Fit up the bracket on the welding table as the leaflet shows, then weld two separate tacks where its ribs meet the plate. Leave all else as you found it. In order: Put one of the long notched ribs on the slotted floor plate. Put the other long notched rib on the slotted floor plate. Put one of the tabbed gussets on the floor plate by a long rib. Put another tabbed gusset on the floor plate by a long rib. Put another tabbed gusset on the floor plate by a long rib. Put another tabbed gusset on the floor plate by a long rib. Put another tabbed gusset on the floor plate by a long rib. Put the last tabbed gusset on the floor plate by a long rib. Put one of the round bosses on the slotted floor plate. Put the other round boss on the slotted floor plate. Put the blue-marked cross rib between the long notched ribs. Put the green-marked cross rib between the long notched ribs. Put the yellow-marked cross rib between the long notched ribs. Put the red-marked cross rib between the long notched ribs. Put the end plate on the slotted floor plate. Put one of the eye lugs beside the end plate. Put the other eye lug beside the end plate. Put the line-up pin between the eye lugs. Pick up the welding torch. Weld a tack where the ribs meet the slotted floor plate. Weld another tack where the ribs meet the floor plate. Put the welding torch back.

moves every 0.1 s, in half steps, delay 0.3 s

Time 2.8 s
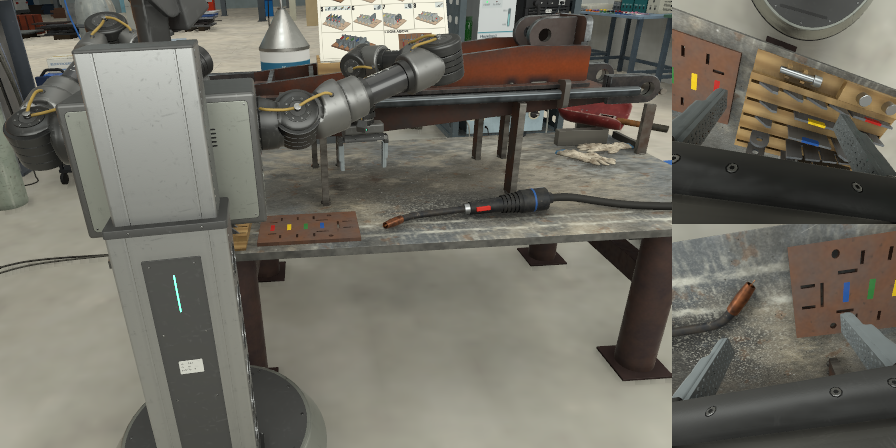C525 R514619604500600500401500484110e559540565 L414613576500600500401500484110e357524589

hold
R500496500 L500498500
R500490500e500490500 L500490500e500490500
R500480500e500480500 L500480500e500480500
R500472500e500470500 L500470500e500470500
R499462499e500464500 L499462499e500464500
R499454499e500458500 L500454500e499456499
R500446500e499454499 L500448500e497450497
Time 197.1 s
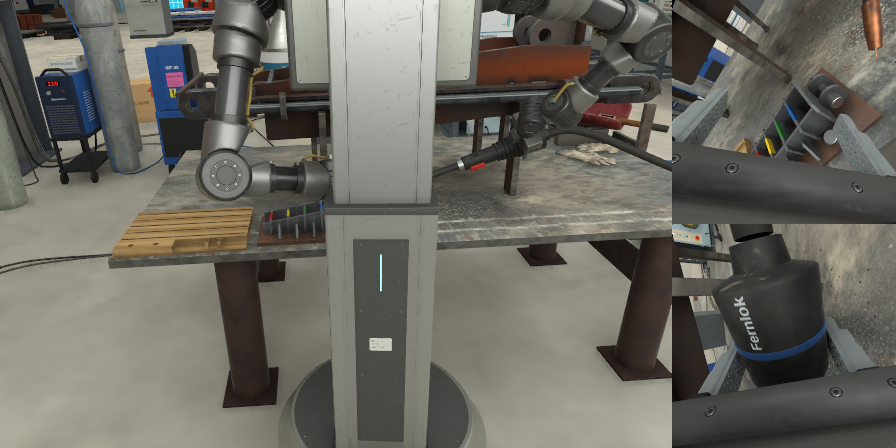C525 R634613630515559579527575439073e670528558 L495620581501538592545582466110e440583492

R441404486545488500500e483558458
R429398486540490497500e482558456
R421400486531494494500e476560462
R414406487523496491500e467566468
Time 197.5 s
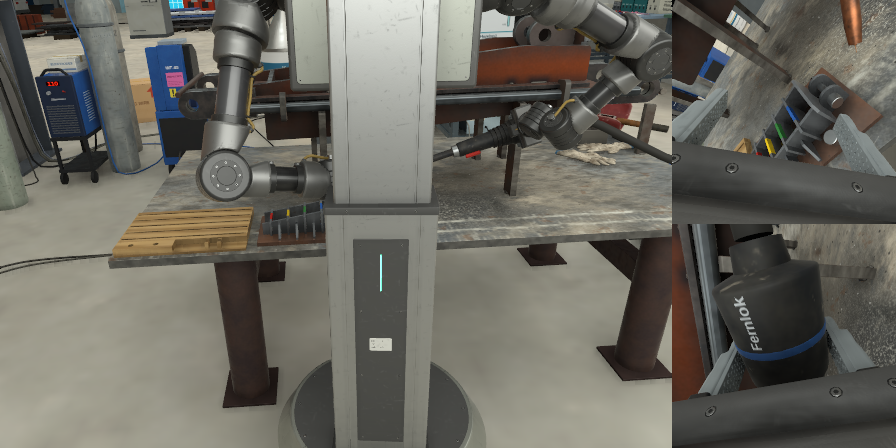C525 R627599628507533594530589466073e669538550 L495620581501538592545582466110e440583492

R407412492517496491500e456574470
R401422492513496490500e438590472
R397430493510498490500e415604469
R394442493508498489500e388614465
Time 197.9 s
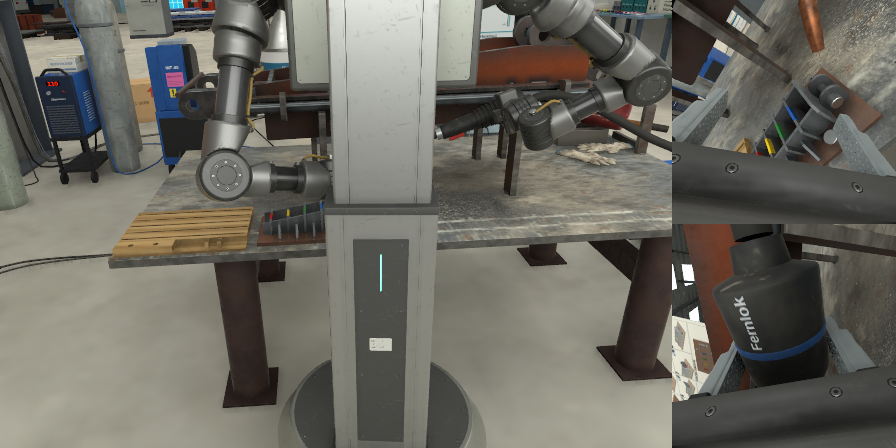C525 R613583625505517598534592482073e664550543 L495620581501538592545582466110e440583492

R391450493507498487500e363618456
R391462490507498487500e350606449
R395470492508500489500e343588442
R408476493507500490500e361562444
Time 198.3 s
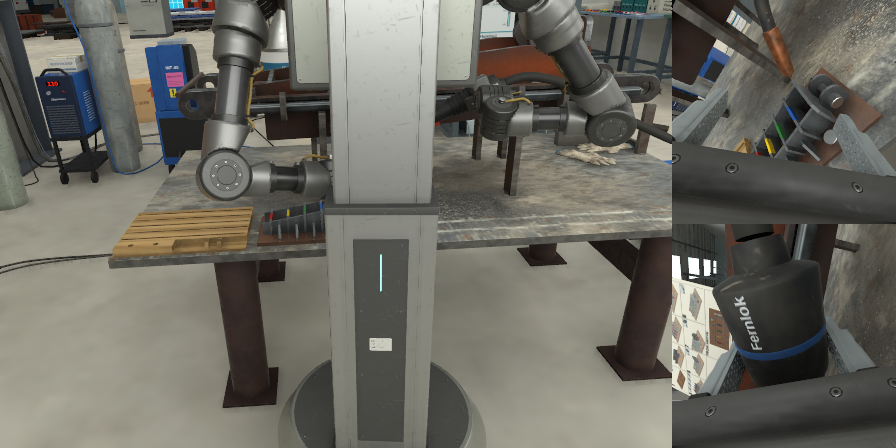C525 R593573624505514599541590485073e647570536 L495621581501538592545582466110e440583492

R425482493507498490500e387540449
R446484494506498492500e428522468
R465486496504498493500e459512487
Re483504497
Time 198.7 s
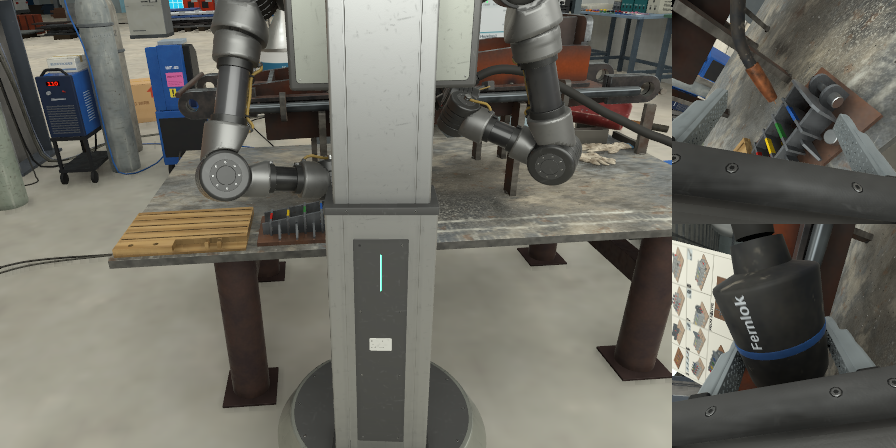C525 R574570623507512599547587487073e617589526 L495620581501538592545582466110e440583492

hold
R493486499
hold
hold
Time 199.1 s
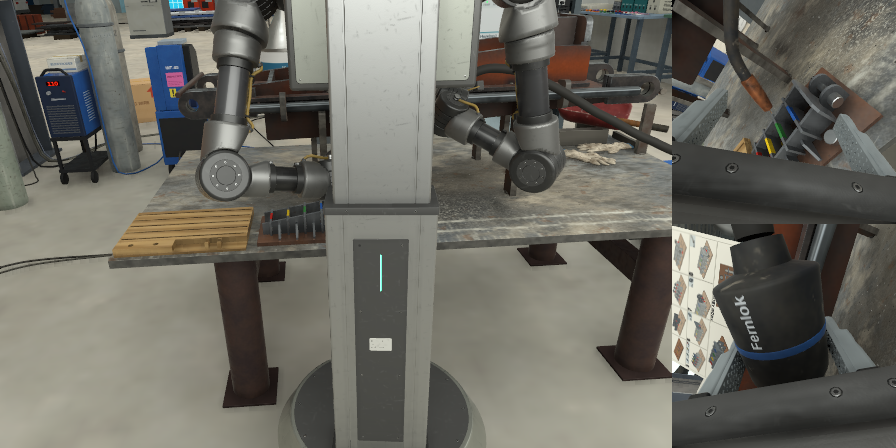C525 R569570623507511599548587487073e606592522 L495621581501538592545582466110e440583492

hold
hold
L497500497
L494500497
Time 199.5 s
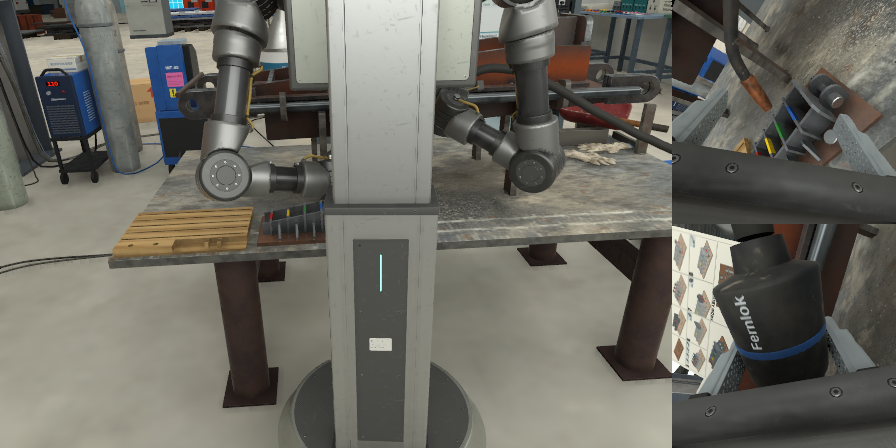C525 R569570623507511599548587487073e606592521 L495621581501538592545582466110e440583492

hold
hold
hold
R497494494503496494500 L506494503500504497470
R500502489 L514488511501510496500
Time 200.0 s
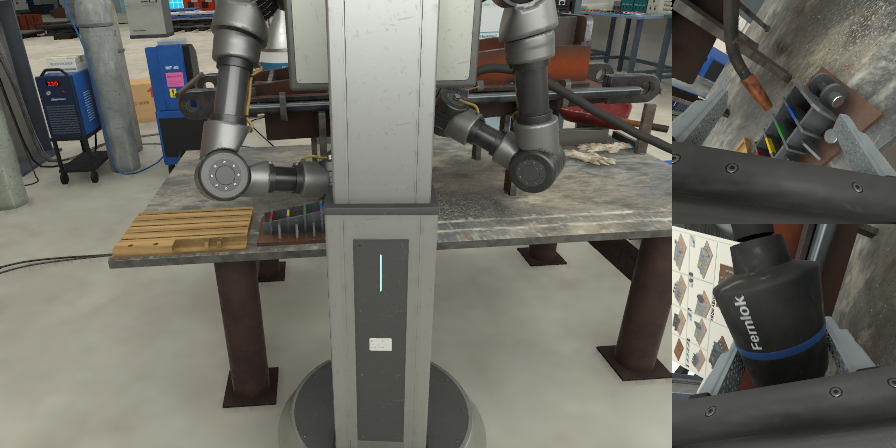C525 R569570623507511599548587487073e606592522 L495621581501538592545582466110e440583492

R504516482504494493500 L528480523504518493500
R503526477506494494500 L541472532508526489500
R491534477 L551468537510530487500
R479536479 L557466540513532487500
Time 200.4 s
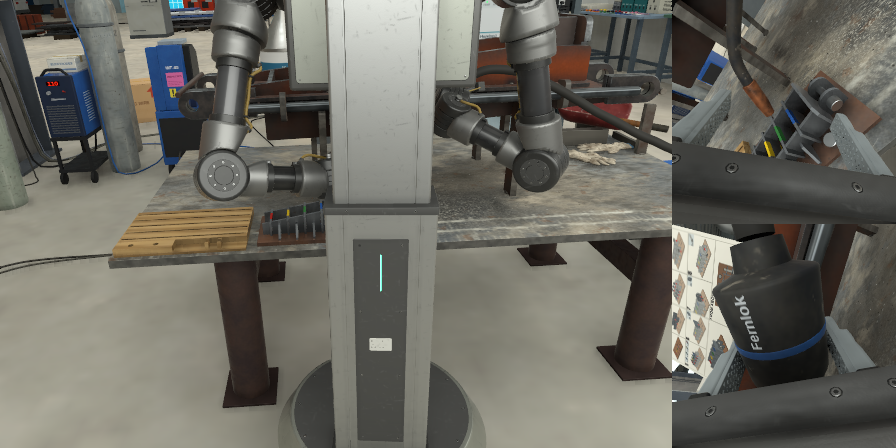C525 R570570622506511599548587488073e608591521 L496620581503538592545582465103e439583493

R472536480 L561468538514534486500
R473536479 L564472538514534486500
R479530479 L567478538516532484500e480516582
R483524483 L569480541516530484500
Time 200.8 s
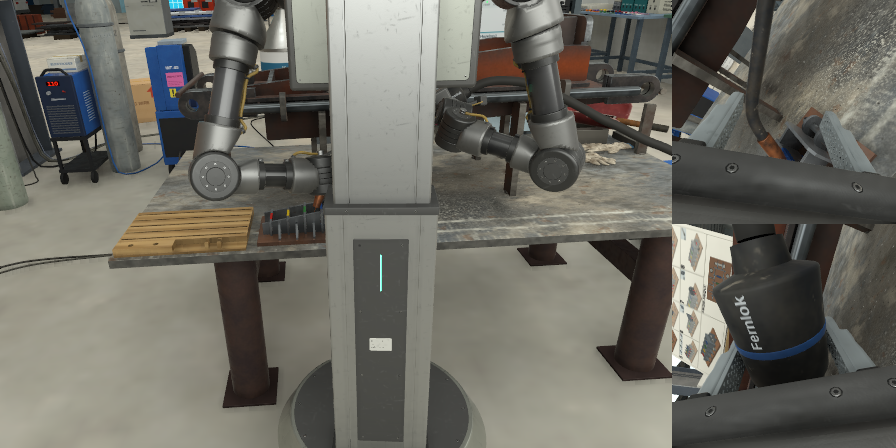C525 R569579618504510599549586490073e614589515 L507613589525531592544581461080e433585503

R489512489 L571484545514528486500
L568488548513524487500
L559494551508518492500
L551498551506510494500
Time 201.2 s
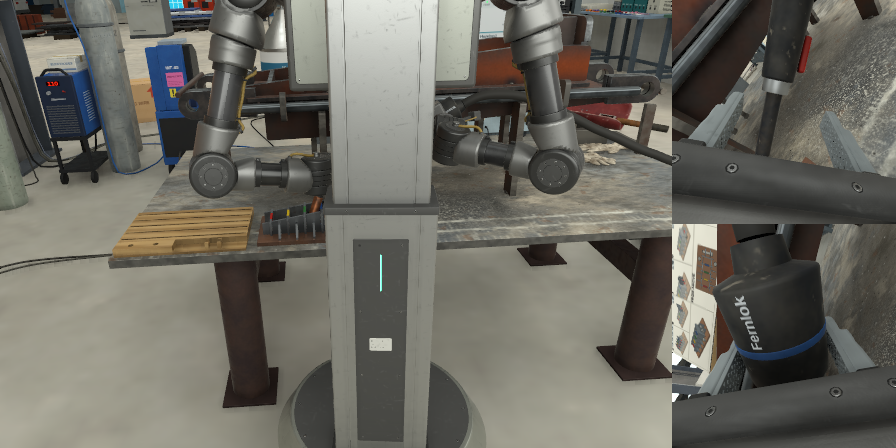C525 R566587614504510599549586490073e612589511 L519609596545519587544580460080e429589518

L534498540
L521498524501502499500
L507500510500502500500
hold
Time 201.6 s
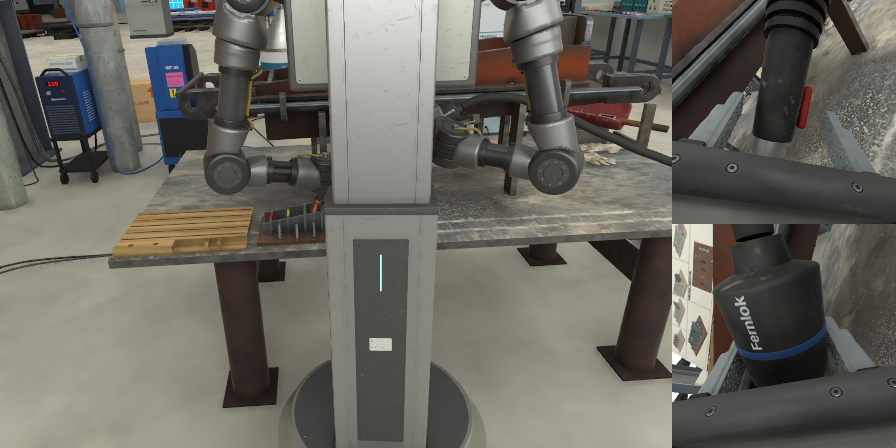C525 R565589614503510599549586490073e612589511 L533607608559508580544580460080e434591532

hold
hold
hold
R497488497 L499496496500500500496
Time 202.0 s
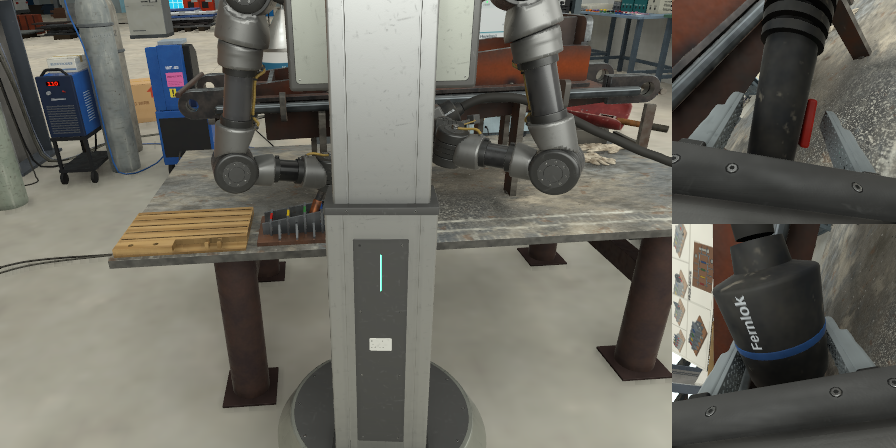C525 R565589614503510599549586490073e612589511 L536607612560508580544580460080e437592535

R496488496 L499494496500500500482
R496488496
R496488496 L497496497
L497498497500500500478
hold
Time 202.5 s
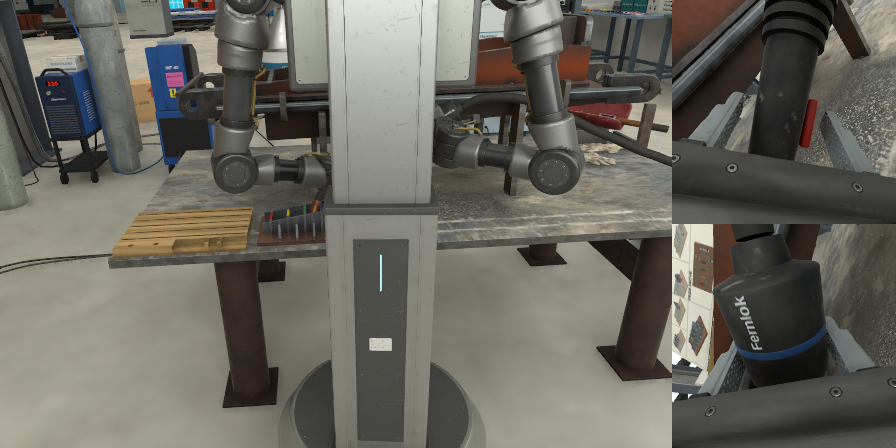C525 R565589613503510599549586490073e612589511 L536607611560508580544580459080e437592534

hold
R496488499503498497500
hold
L500500497500500500494
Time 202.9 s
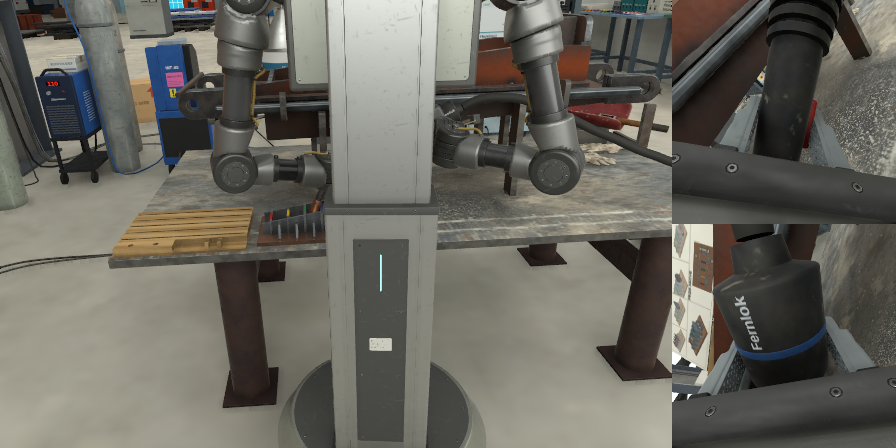C525 R565589613504510599549586489073e612589510 L536606611560508580544580460047e436592534

hold
hold
hold
hold
